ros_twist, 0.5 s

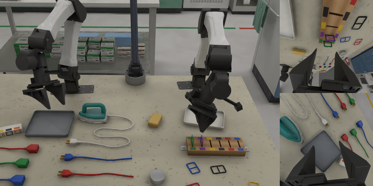R 331 -318 120, 48 14 -86, 77 -53 35, 75. L 467 206 100, 12 -45 -88, 98 -8 17, 57. Camera 1276 -74 813, -82 6 -57, 7 100 0

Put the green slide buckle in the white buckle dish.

right_twist: {linear: {x: 0.000, y: 0.000, z: 0.000}, angular: {x: 0.00, y: 0.00, z: 0.00}}
right_gripper: {position: 0.075}
left_twist: {linear: {x: 0.014, y: -0.042, z: -0.064}, angular: {x: 0.01, y: 0.07, z: -0.06}}
left_gripper: {position: 0.048}
